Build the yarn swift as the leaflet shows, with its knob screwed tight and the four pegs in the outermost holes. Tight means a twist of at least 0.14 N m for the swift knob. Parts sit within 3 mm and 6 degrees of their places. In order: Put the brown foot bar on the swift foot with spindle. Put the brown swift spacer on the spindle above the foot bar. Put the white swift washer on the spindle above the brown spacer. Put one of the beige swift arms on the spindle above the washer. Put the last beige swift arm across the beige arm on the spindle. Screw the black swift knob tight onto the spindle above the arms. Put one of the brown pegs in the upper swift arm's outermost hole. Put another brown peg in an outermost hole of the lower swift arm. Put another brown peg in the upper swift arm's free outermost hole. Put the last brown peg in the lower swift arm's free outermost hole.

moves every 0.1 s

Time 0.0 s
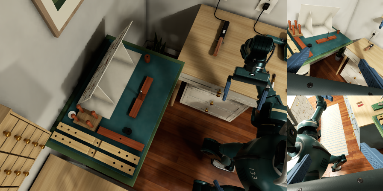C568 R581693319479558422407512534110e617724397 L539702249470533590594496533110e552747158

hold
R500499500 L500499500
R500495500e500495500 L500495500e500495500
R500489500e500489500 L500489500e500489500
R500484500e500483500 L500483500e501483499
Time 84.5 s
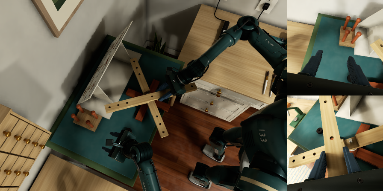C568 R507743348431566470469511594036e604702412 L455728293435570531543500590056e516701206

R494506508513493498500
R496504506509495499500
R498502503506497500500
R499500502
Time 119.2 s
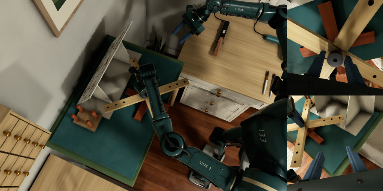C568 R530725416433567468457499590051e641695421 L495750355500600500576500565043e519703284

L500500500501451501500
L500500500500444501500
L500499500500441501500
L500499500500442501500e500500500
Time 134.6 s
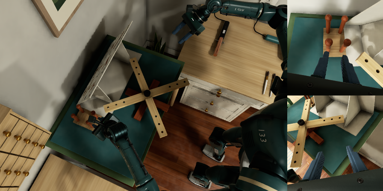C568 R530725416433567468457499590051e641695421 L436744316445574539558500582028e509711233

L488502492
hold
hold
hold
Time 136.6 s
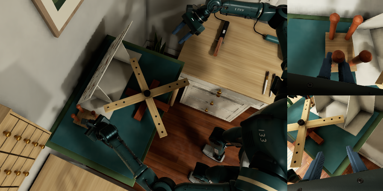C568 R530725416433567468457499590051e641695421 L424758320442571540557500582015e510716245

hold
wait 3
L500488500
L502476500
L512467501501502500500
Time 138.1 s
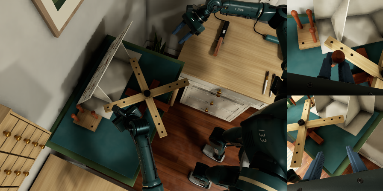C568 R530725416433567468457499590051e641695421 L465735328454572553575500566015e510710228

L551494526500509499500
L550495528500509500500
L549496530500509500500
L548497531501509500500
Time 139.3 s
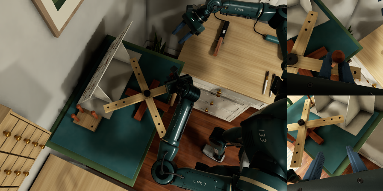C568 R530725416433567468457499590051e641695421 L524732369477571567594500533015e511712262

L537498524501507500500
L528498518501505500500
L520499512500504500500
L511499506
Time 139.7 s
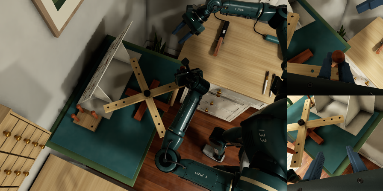C568 R530725416433567468457499590051e641695421 L535731376482571568597500526015e514711272

hold
hold
L499500500
L501501500
L506504498
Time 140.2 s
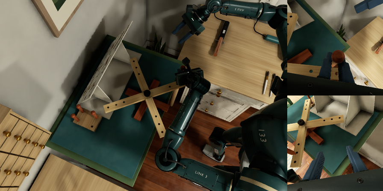C568 R530725416433567468457499590051e641695421 L535732376482571569597500526015e515711273

L513508496
L517511495
L517512495
L511512496
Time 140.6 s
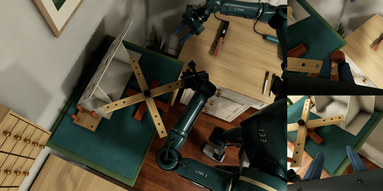C568 R530725416433567468457499590051e641695421 L542736374482571568597500526015e516714273

L505512498
L502511500
L500509500
L499505500
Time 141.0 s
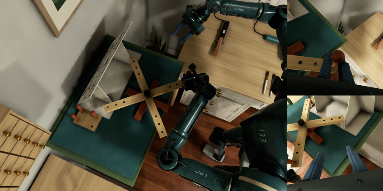C568 R530725416433567468457499590051e641695421 L543740374482571568597500526015e516716273

hold
L499501500
hold
L499500499
L498500499
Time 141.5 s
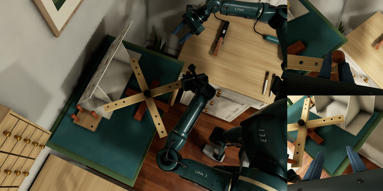C568 R530725416433567468457499590051e641695421 L542741374482571568597500526015e516717272

hold
L499500500
L499500500
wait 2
L501501500
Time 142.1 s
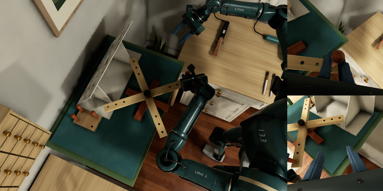C568 R530725416433567468457499590051e641695421 L541741374482571568597500526015e516716272

hold
L502502500
hold
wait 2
L500501500
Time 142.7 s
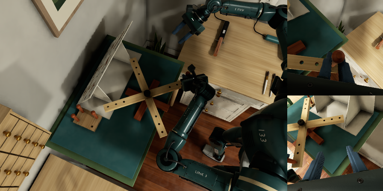C568 R530725416433567468457499590051e641695421 L542741374482571568597500526015e516717272

L500502500
L500504500
hold
L500502500
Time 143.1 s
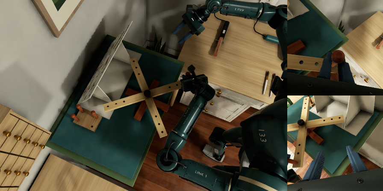C568 R530725416433567468457499590051e641695421 L542742374482571568597500526015e516717272

hold
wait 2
L500496500
L500492500
L500490500
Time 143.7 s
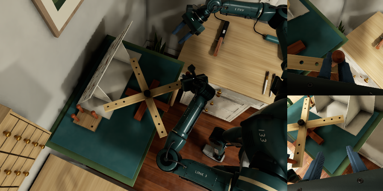C568 R530725416433567468457499590051e641695421 L542741374482571568597500526015e516717272

L500491501
L501494502
L501499502
L501504501
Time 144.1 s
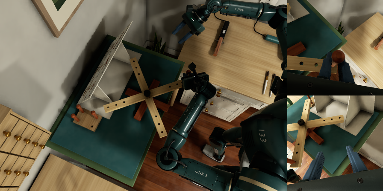C568 R530725416433567468457499590051e641695421 L542739374482571568597500526015e516715273

L500506501
L500505500
L499503500
Le501504499
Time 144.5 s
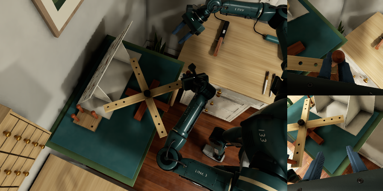C568 R530725416433567468457499590051e641695421 L542741375482571568597500526015e516716273

hold
L499500499
L498501499
hold
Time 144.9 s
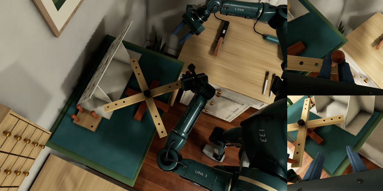C568 R530725416433567468457499590051e641695421 L542741374482571568597500526015e516717272

L499500500
L499500500
hold
hold
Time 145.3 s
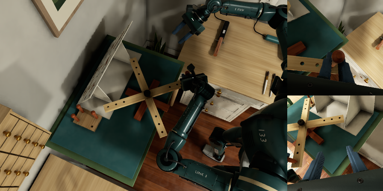C568 R530725416433567468457499590051e641695421 L541741374482571568597500526015e516717272

L501501500
hold
L502501500
L501501500
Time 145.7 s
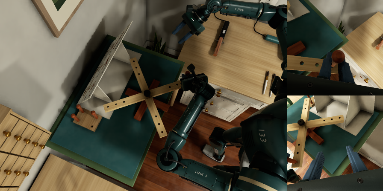C568 R530725416433567468457499590051e641695421 L542741374482571568597500526015e516717272

hold
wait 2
L500501500
L500503500500499500500
L500504500
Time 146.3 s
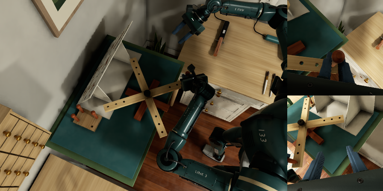C568 R530725416433567468457499590051e641695421 L542742374481571568596500526015e517718272

L500503500
hold
hold
L500496500
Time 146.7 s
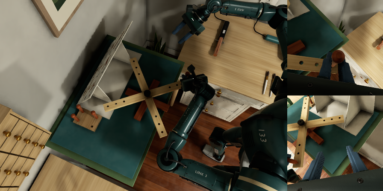C568 R530725416433567468457499590051e641695421 L542743374481571568596500527015e517718272

L500492500
L500490501500501500500
L501491500
L502495499
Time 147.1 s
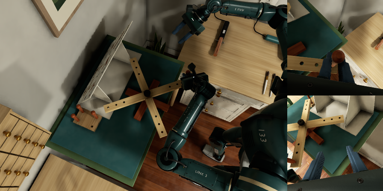C568 R530725416433567468457499590051e641695421 L542739374482571568597500526015e516716273

L503499497
L503503498
L501506499
L500505500
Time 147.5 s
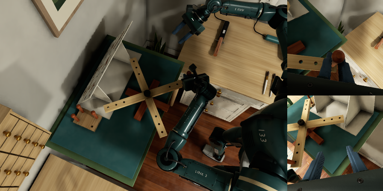C568 R530725416433567468457499590051e641695421 L543740374482571568597500526015e516717273

L499503499
hold
L499501500
L499501500
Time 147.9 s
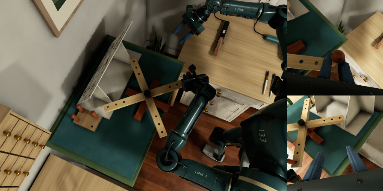C568 R530725416433567468457499590051e641695421 L542741374482571568597500526015e516717272

L498500500
L499500499
L499500499
L499500500
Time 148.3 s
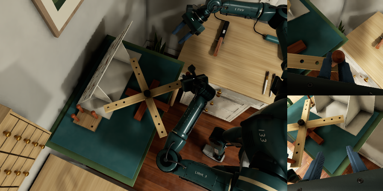C568 R530725416433567468457499590051e641695421 L542741373482571568597500526015e516717272

L499500500
hold
L501501500
hold
L502501501
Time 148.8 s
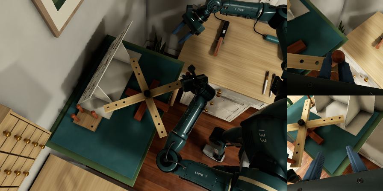C568 R530725416433567468457499590051e641695421 L542741373482571568597500526015e516717272

hold
hold
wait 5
L501501500
L501503500
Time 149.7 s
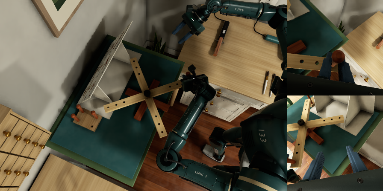C568 R530725416433567468457499590051e641695421 L542742373481571568597500526015e516717272

L501504500
L501503500
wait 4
L500500500
hold
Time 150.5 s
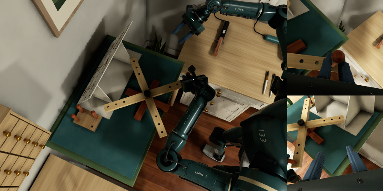C568 R530725416433567468457499590051e641695421 L542743373482571568597500526015e516718272

hold
L500501500
L500502500500500499517
hold
hold
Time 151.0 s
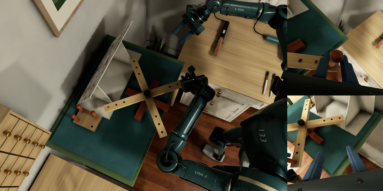C568 R530725416433567468457499590051e641695421 L542743373482571568597499526030e516718271

hold
L499498499
L500491495
L502481489
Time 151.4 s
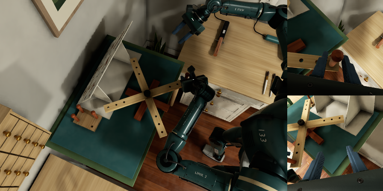C568 R530725416433567468457499590051e641695421 L542742373482571568597499526032e516717271

L503469482500499500500
L501461476499497500496
L494458472499492500500
L484463469499487500500
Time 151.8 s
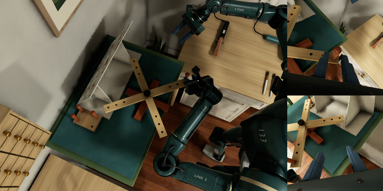C568 R530725416433567468457499590051e641695421 L542727363479571567595500531028e512710268

L470478468499486500500e491491480
L459493469499487500500
L453506471500490500500
L453510474500493500500
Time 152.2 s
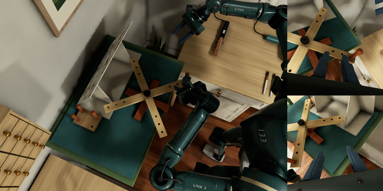C568 R530725416433567468457499590051e641696421 L528722350467571562588500547028e509708256

L453514475500495500500
L453516476499496500500
L453517476499497500500
L453517477500497500500
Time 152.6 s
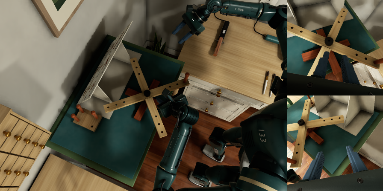C568 R530725416433567468457499590051e641696421 L509728339464572559585500552028e509710237

L455517477500497500500
L454517476500497500500
L455517477500497500500
L453518477500497500500
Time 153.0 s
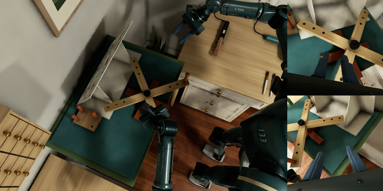C568 R530725416433567468457499590051e641696421 L490735328461572558583499556028e511712223

L455517477500497500500
L455517477500497501500
L461515480500497501500
L466513482500497500500
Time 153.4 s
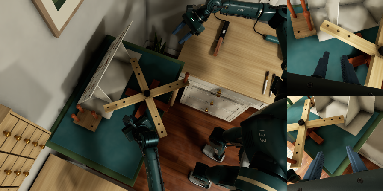C568 R530725416433567468457499590051e641696421 L472742319458571557580500560028e514712216

L473510486
L481507491500499500500
L491503496
L497501498
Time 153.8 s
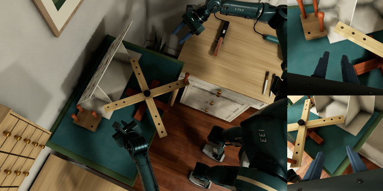C568 R530725416433567468457499590051e641696421 L463745314457571556579499561028e515712214

hold
hold
B501500500
B509501500
B524503501
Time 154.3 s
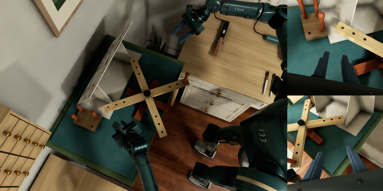C568 R529725417432567468457499590051e640696421 L463744314457571556579499561028e514712214

B540505502
B549505502
B550505502
B541505501
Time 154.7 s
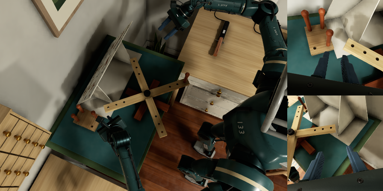C568 R511725424433567468456500590051e622696428 L444745321457571556579499562028e497712221

B527503501
hold
hold
hold
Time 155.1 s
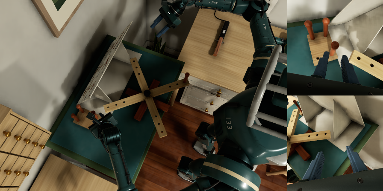C568 R504725426433567467456500590051e615696431 L438745323457571556579499562028e491712224

hold
hold
hold
hold
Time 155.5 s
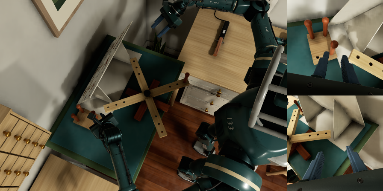C568 R505725426433567468456499590051e615696431 L439745323457571556579499562028e491712223

hold
hold
L495507505
L491515509
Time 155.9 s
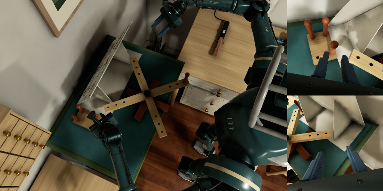C568 R505725426433567468456499590051e615696431 L438745324457571556579499562028e491713224

L488521513
L487521513
L489518512500500501500
L491515510
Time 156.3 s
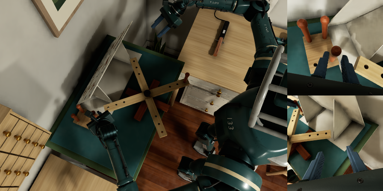C568 R505725426433567468456499590051e615696431 L432754329457571556579500562028e489716231

L493513509
L495511507
L498507504
L499502501
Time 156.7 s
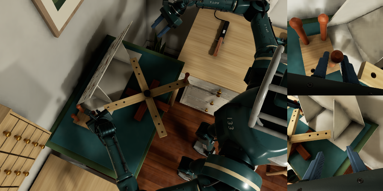C568 R505725426433567468456499590051e615696431 L430758332456571556579500562028e489718235

hold
L500499500500500500472
hold
hold
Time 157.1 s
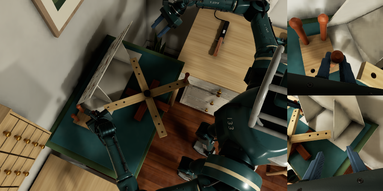C568 R505725426433567468456499590051e615696431 L430758332456571556579500562016e489718235

L500500500
hold
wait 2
L500488500
L501475500
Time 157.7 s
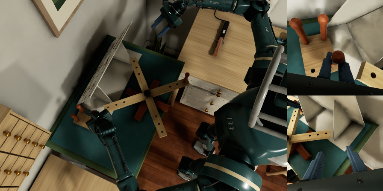C568 R505725426433567468456499590051e615696431 L430757332456571556579500562015e489718235

L506460501
L512453502
L520448503500501500500
L526451505500502500500
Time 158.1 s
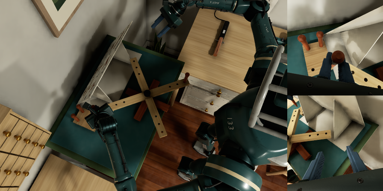C568 R505725426433567468456499590051e615696431 L435738333456571556579500561015e487711233

L532457512500503500500
L535464521500504499500
L538475531500504499500
L538487539500504500500
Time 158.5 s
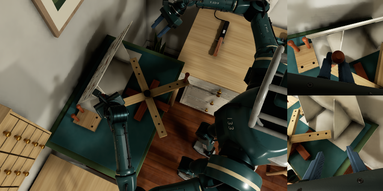C568 R505725426433567468456499590051e615696431 L449723341460571558582500557015e485706239

L536498543500503500500
L534504546500503500500
L533509546501503500500
L532511546501503500500
